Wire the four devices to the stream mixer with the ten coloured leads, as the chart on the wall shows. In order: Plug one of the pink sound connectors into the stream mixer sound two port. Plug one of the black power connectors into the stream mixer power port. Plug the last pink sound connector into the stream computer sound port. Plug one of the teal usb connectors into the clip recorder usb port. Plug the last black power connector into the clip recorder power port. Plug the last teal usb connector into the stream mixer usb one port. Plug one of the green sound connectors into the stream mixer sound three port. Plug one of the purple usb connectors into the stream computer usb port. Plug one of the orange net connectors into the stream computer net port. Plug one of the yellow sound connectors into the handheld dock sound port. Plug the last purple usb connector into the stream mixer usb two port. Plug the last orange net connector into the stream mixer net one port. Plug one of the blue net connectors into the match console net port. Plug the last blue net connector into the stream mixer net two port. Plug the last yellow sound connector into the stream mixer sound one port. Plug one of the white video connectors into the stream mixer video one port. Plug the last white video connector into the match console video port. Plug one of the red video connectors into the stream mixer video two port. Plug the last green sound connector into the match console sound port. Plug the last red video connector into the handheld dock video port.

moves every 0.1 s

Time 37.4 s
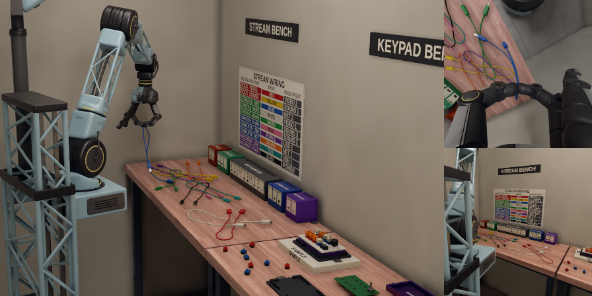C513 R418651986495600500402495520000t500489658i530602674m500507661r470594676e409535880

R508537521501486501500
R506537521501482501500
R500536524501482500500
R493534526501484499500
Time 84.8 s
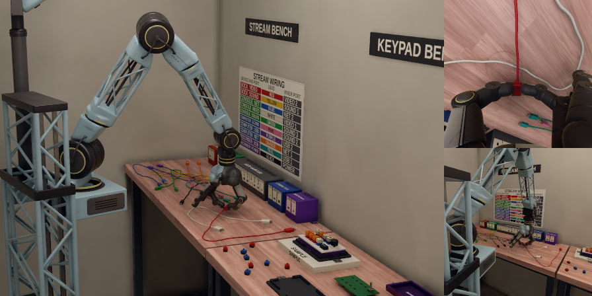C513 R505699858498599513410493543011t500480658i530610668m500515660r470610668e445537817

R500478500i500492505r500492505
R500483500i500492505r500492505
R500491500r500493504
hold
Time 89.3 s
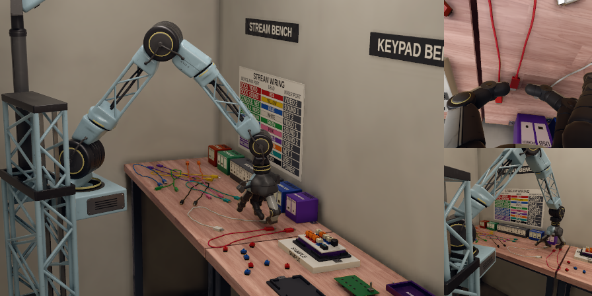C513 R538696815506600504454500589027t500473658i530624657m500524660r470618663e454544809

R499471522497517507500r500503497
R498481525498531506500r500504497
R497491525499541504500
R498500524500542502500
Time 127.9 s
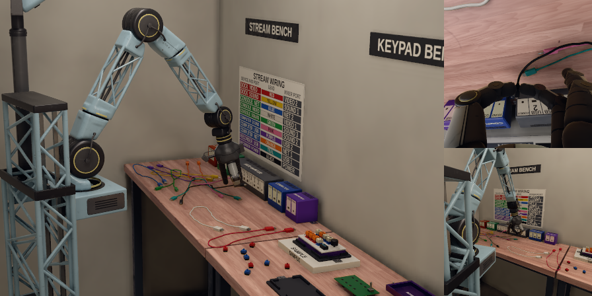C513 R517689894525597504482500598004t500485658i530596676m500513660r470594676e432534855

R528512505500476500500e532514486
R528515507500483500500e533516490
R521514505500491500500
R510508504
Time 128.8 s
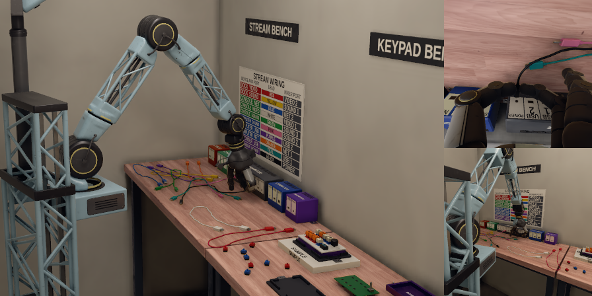C513 R527695896523597509463500593004t500485658i530596676m500513660r470594676e445540852

R504501502
R508502504500500499500
R510503504499500499500
R508502504
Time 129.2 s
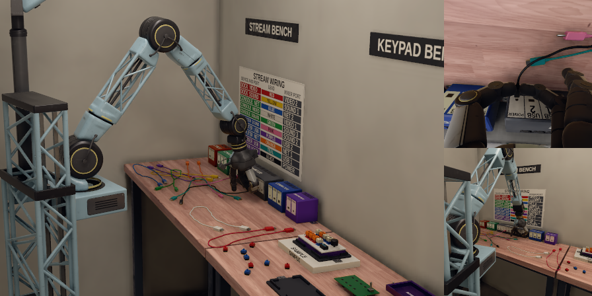C513 R530696898524597508462501593004t500485658i530596676m500513660r470594676e446541853

R506501503
R505501502
R503501501
R503501501
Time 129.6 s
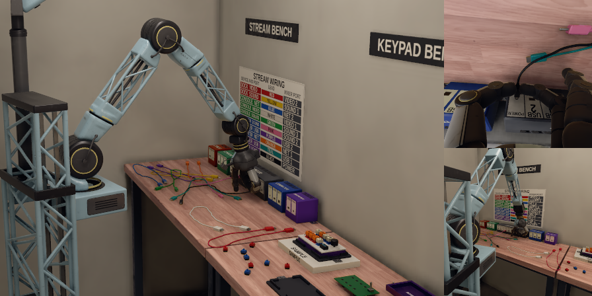C513 R532696898524597508463502593004t500485658i530596676m500513660r470594676e448543854

R503500501
R503500500500499500500
R503500500
R504500501500499500500
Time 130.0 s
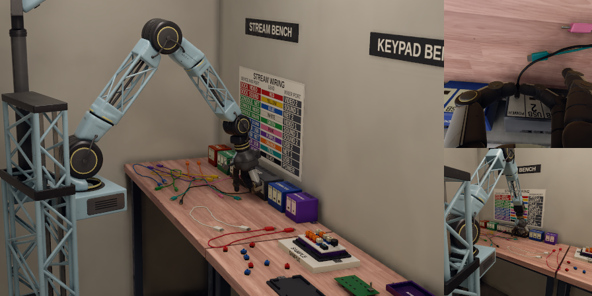C513 R532696898524597508462502592004t500485658i530596676m500513660r470595676e449543854

R505500501500499500500
R505500501500499500500
hold
hold
hold
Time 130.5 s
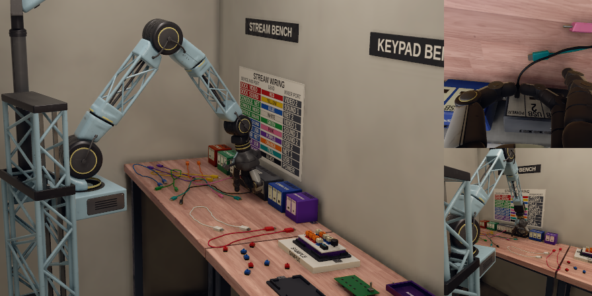C513 R533696899524597509460502592005t500485658i530596676m500513660r470595676e449543853

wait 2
R502499501t500509494m500486493
R500499500t500501500m500499500
Rt500499500m500501500
hold
R500500500500500500500t500498500
Rt500498500m500501500
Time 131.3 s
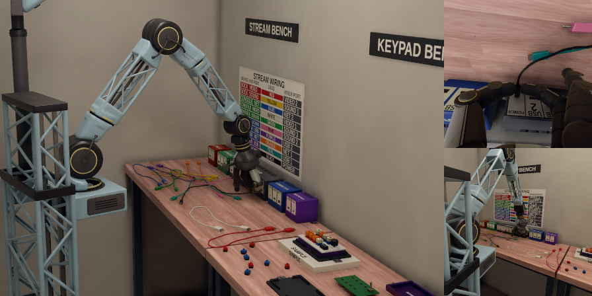C513 R533696899524597508460502592007t500484658i530596676m500514661r470594676e449543853

R499500500500500501500t500497500m500502500
R498500500500501502500t500498500
R498500500500501503500t500499500
R497500501500501503500i500511494r500511494
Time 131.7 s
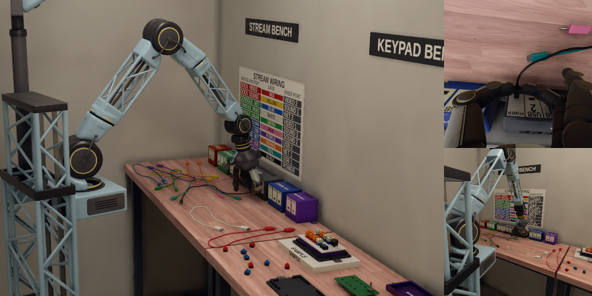C513 R532696899521597508461501592011t500481658i530596676m500516661r470595676e450543853

R497500501500501503500t500501500i500517490r500520489
R497499500500501503500i500519489r500520488
R498499499500500503500i500516489m500500499r500514491
R498500500500500503500i500511492r500510492
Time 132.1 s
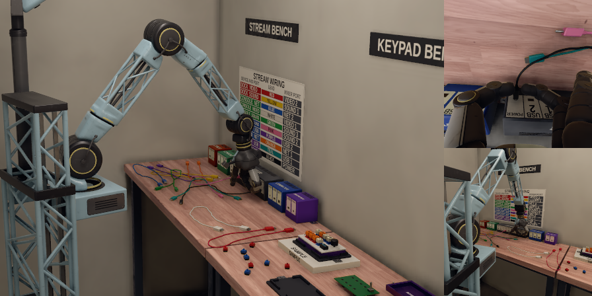C513 R531696899517598508461499592010t500482658i530618663m500516660r470616664e451544852

Rr500508494
Ri500505496r500506495
Ri500505496r500504497
Rt500503500m500497500
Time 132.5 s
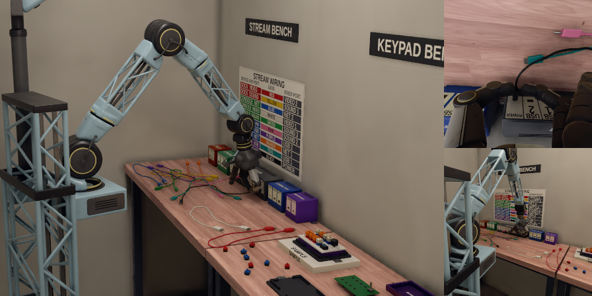C513 R531696899516598508462499592010t500482658i530623659m500516660r470624658e451544851

Rt500505500m500495500r500502499
hold
Rt500504500m500495500
Rt500504500m500495500
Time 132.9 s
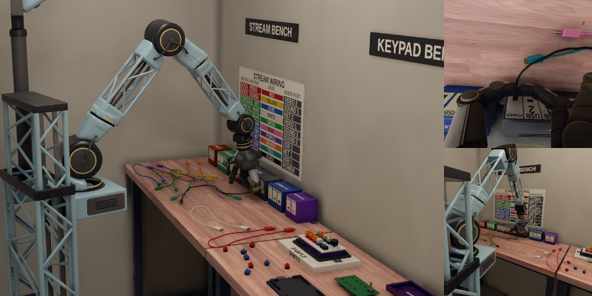C513 R531696899516598508462499592000t500487658i530624657m500510660r470624658e451544851

Rt500504500m500495500
R501500500t500504500m500495500
R503500501t500505500m500495500
R504500502t500505499m500494499
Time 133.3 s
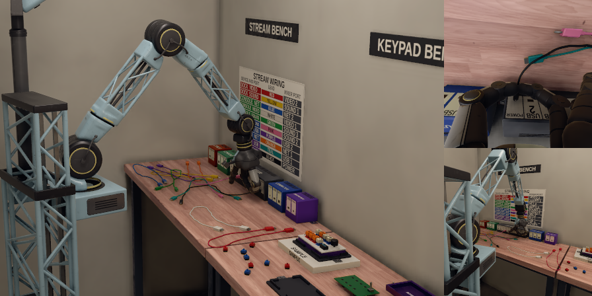C513 R531696899516598508462499592000t500489659i530624657m500508662r470623658e451544851

R506500503t500501499m500498499
R507499503t500502498m500497497r500501499
R509499504i500499501m500496497
R509499505t500505496i500495505m500492494r500497503
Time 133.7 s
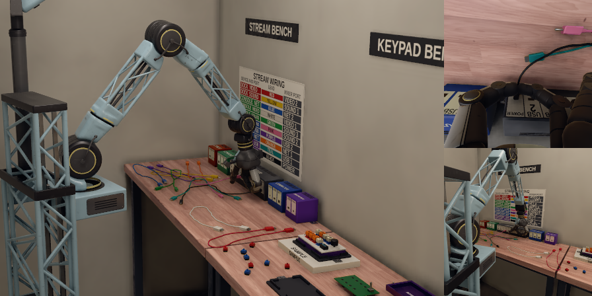C513 R532696899516598508462499592000t500489658i530624658m500508661r470622659e452545851

Ri500493506m500491494r500493506
R506500504i500491507m500492495r500490508
Ri500491507m500491496r500491507
Rt500505498i500494504r500493505
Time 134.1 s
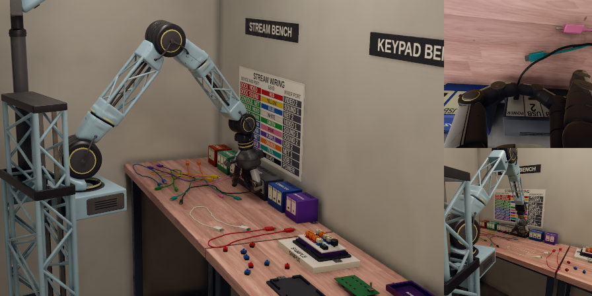C513 R532696899516598508462499593000t500489657i530611668m500507660r470613667e452545851

Ri500497502r500495503
Rt500506498m500491496r500496503
Ri500501499r500495503
Rr500495503
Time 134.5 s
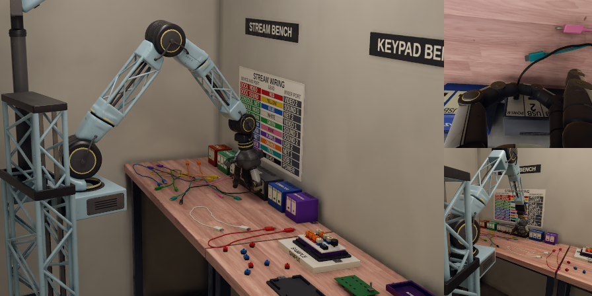C513 R532696899516598508462499593000t500489657i530605672m500507660r470606671e452545851

R506501504r500499501
R508501504
hold
R508501504
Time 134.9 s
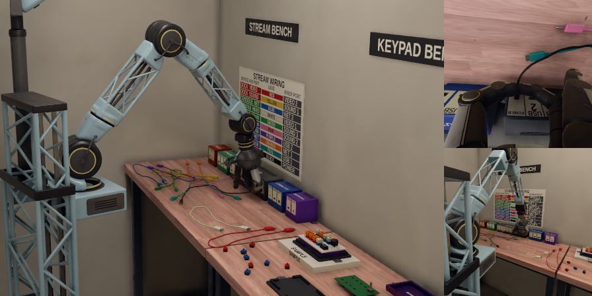C513 R532696899516598508462499593000t500489657i530603674m500507660r470606672e452545851

hold
hold
hold
hold
R508501505
R509501506
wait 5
R507501505t500505498i500504498m500492496r500504497
R505501503t500500499i500513491m500499498r500510493
R503501502t500495500i500519486m500506499r500516488
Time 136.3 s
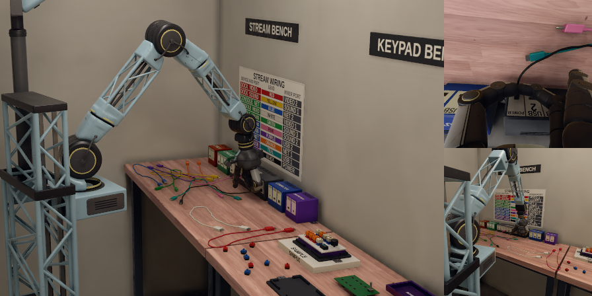C513 R532696899516598508462499593000t500489657i530610669m500508660r470610669e452545851

R501501501t500493500i500514489m500509500
R499500499t500493501i500508493r500507494
R498499498t500493502i500506494r500505495
R497497497t500495502r500505496
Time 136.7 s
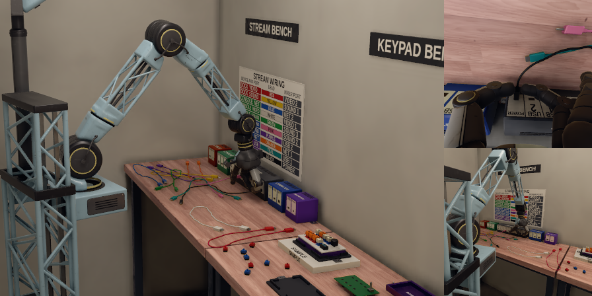C513 R532696899516598508462499592011t500482658i530622659m500516660r470621660e452544851

R496493498500500501500t500499501
R492484498500500502500
R486477498499500503500t500499500i500501500m500502500
R473472497496500506500t500496499m500505500
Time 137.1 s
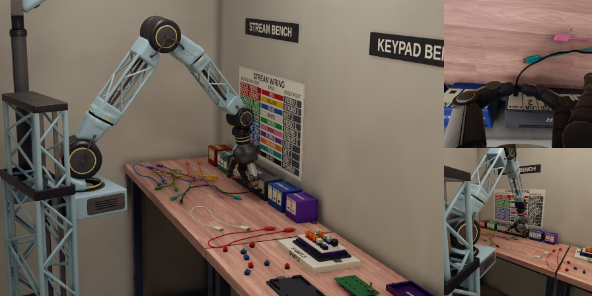C513 R527689898513599507462498592013t500481658i530626656m500517660r470625657e448541849

R462470497495503509500t500496500m500504500
R455473499496514510500
R455479502497526509500t500499500
R463488505498536507500
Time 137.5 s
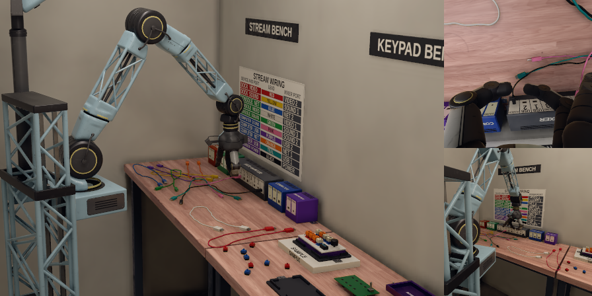C513 R512679897503600502480499598019t500477658i530625657m500520660r470625657e436534849

R473496507499542504500
R482499509500544502500
R486500511500544501500
R492500513500544501500
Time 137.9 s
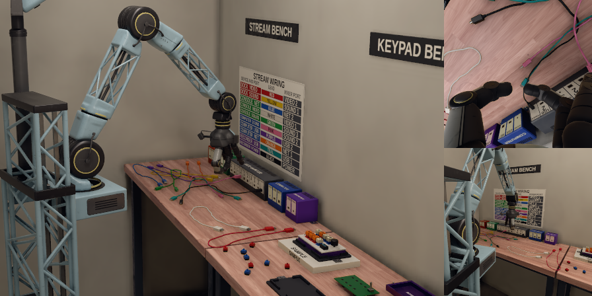C513 R502678901501600500547500588020t500477658i530625657m500520660r470625657e429532854

R497501515500544501500
R500508517500543501500
R499521520500541500500
R498533519500532500500
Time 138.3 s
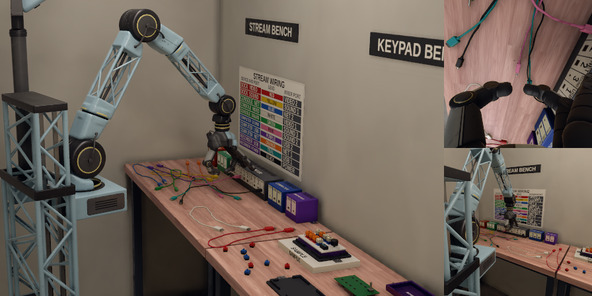C513 R502682908500600499586500551020t500477658i530625657m500520660r470625657e429535863

R496540514501517500500
R496536508501506500500
R497530505r500498502
R501524505r500494506
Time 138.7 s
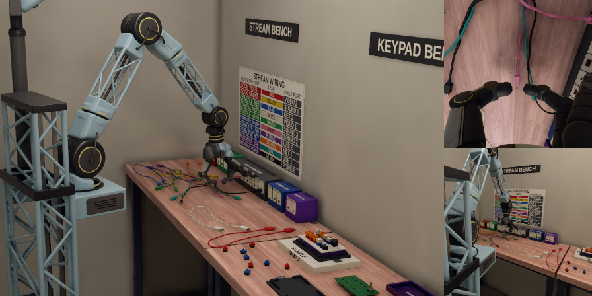C513 R499694912508600502594492534020t500477658i530625657m500520660r470636645e430538870

hold
Rr500488513
R503510502r500487514
Rr500485515
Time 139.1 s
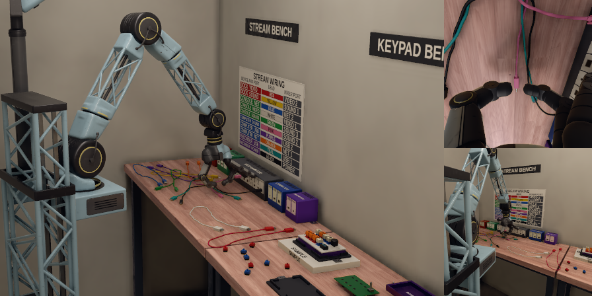C513 R500695912510599503594489534020t500477658i530625657m500520660r470636645e429538871

Rr500483517
Rr500482518
Rr500481518
Rr500480519
R501512501495496512500r500478519
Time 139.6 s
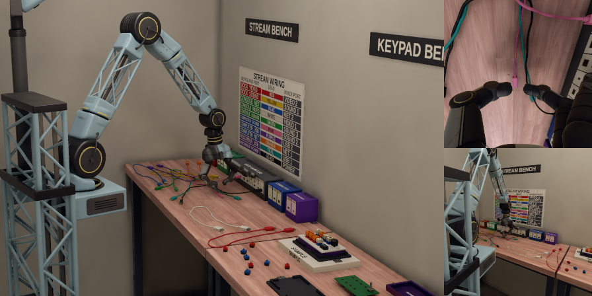C513 R500695913511599503593488534020t500477658i530625657m500520660r470633648e429538871

R500514501493496512500r500477519
R501516502490495512500r500476521
R501518503487495512500r500475521
R501522504484494512500r500473522
